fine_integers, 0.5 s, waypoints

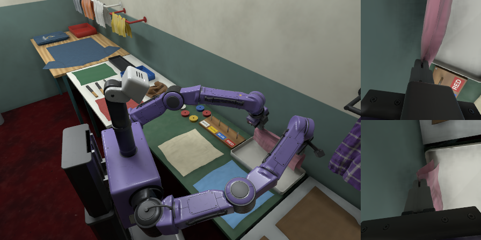R 741 -180 154, 44 12 -89, -85 -24 -46, 2. L 684 22 153, 45 13 -89, -85 -24 -46, 2. Base. Camera 45 -634 887, 25 73 -63, 94 -35 -3
74062,-17967,15364,-21807,16481,-4046,205,68422,2208,15294,-21736,16497,-4032,248,0,0,0

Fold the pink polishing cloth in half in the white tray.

74822,-17775,13614,-21777,16457,-4106,141,69168,2423,13596,-21696,16476,-4064,86,3,0,-1
